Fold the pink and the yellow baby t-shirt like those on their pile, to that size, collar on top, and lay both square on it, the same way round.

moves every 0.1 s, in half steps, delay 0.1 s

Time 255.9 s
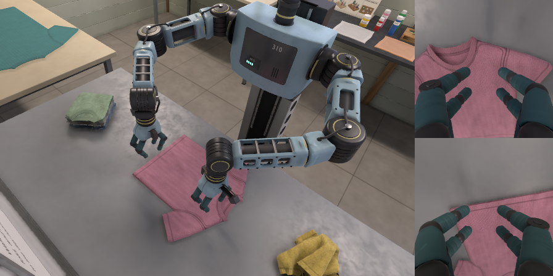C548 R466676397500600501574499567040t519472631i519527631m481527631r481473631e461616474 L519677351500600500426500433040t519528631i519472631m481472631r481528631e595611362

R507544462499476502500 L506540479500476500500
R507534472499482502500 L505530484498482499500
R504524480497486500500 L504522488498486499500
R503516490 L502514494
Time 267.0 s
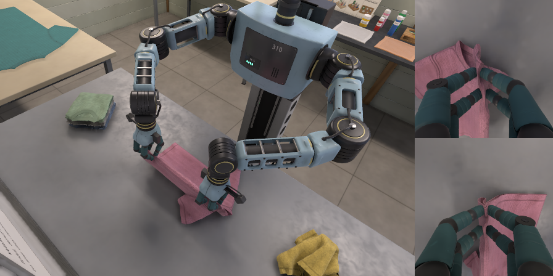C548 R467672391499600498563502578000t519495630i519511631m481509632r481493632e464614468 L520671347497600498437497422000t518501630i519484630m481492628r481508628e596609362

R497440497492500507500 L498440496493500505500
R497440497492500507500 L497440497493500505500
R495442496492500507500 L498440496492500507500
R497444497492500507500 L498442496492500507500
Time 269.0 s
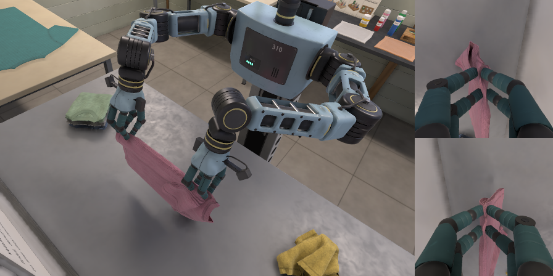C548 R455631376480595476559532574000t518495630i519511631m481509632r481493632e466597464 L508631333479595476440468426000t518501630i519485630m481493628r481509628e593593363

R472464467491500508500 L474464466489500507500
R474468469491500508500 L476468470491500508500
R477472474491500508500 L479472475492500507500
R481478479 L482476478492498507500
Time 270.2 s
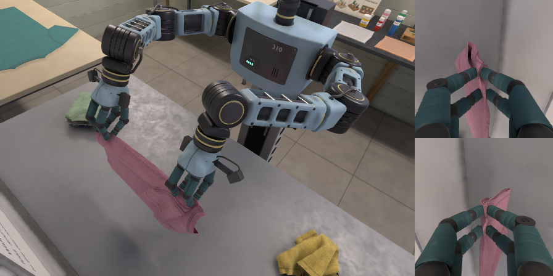C548 R447621366474591467557542571000t518495631i519511630m481509632r481493632e472592457 L500621323473591468443458430000t518501630i519485629m481493628r481509628e585590367

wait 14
R503502505 L503502505
R505504509 L507504508
R510510513499502502500 L511510514
R515514520 L515516520
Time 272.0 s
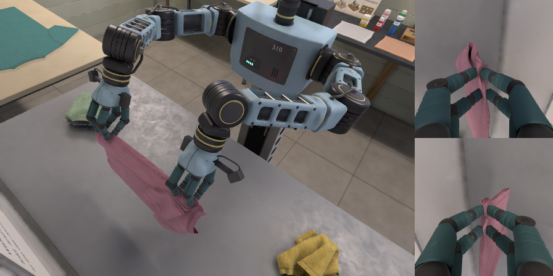C548 R447622367474591467557542571000t518495631i519511630m481509632r481493632e471592458 L501621323473591467443458430000t518501630i519485629m481493628r481509628e586590367

R520520526 L520520526499498502500
R523524532499500502500 L523524529
R526528534499500502500 L526528534
R528530535 L528530535
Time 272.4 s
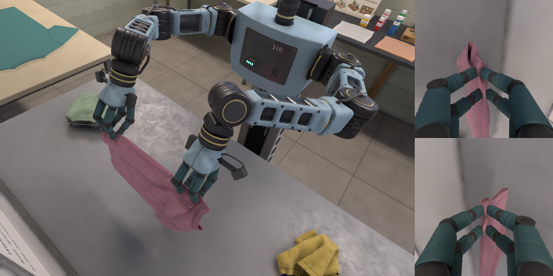C548 R450624370473590467557543570000t518495631i519511630m481509631r481493632e468594462 L503624327473590467444457430000t518501630i519485629m481493628r481509628e590591365

R528532535499500502500 L528532535500500500500
R528532535 L528532535
R529532534 L528532535500500500500
R529534534498500499500 L528534535
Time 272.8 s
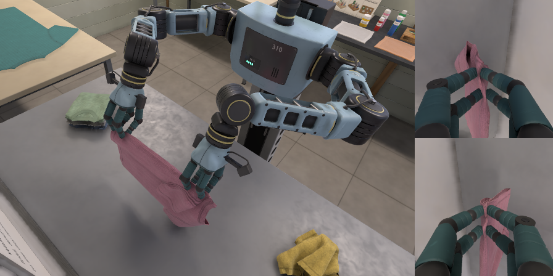C548 R454629375472590466556544570000t518495631i519511630m481509631r481493632e463597467 L507629332472590466444456430000t518501630i519485629m481493628r481509628e596593362

R529534534 L529536534499500502500
R528538535 L529538534e535506492
R529540537499500502500 L528540535e532510492
R529542537 L529542537e531508494
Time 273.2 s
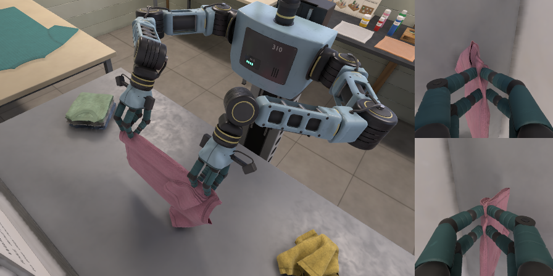C548 R458634380472590465557545569000t518495631i519511630m481509631r481493632e461600472 L511634337472589465444455430000t518501630i519485629m481493628r481509628e602595361

R529544537 L532544536500500500500
R531546538 L531546538
R534548538 L531548538
R533550539500500500500 L533550539500500500500
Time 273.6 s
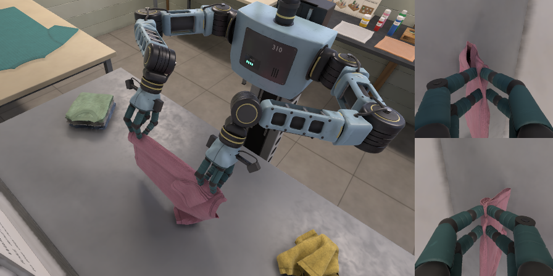C548 R462640385471589465556546569000t518495631i519511630m481509631r481493632e458603477 L515640343472589465444455430000t518501630i519485629m481493628r481509628e607597360

R533552539 L533550539
R533550539 L533550539499500502500
R533552539500500500500 L533552539
R533552539 L533552539
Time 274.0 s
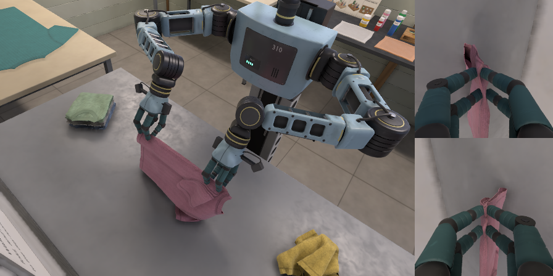C548 R467648391471589465556546569000t518495631i519511630m481509631r481493632e457606482 L520648348471589465445454430000t518501630i519485629m481493628r481509628e611599359

R533552539499500502500 L533552539
R531550538 L533550539500500500500
R532550536 L533550539
R531550538e498514519 L533550539
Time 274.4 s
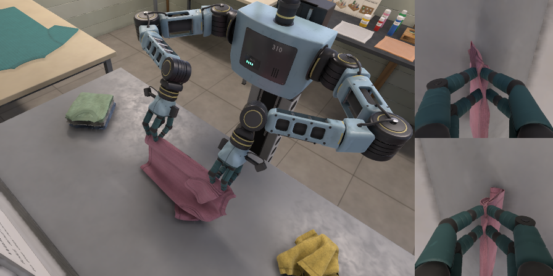C548 R472656397470588464556547569000t518495631i519511630m481509631r481493632e456609485 L524656354471589464445454431000t518501630i519485629m481493628r481509628e615602359

R532548536e496512520 L531548538499500502500
R529546537 L529546537
R529546537497500500500 L529544537
R531544535 L528544535
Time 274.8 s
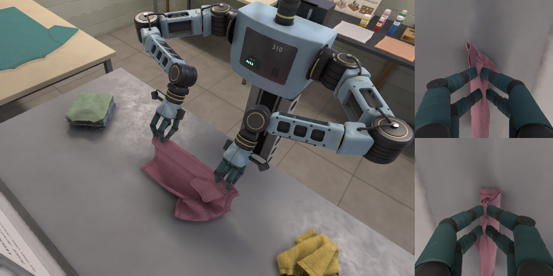C548 R476663402470588464556547569000t518495631i519511630m481509631r481493632e455611488 L529663360470588464445453431000t518501630i519485629m481493628r481509628e618605359

R529546534 L528544535499500502500
R529544534499500502500 L529544534
R529546534 L529544534
R529544534499500502500 L529544534497500500500
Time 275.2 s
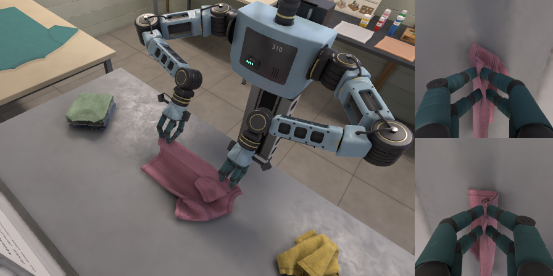C548 R480669407470588463555548568000t518494631i519510630m481509631r481493632e455614491 L533669365470588463445452431000t518501630i519485629m481493628r481509628e620608359

R528544535499500502500 L528544535
R526544534 L528544535
R526542534499500502500 L528544535499500502500e506514502
R528542533499500502500 L528542533
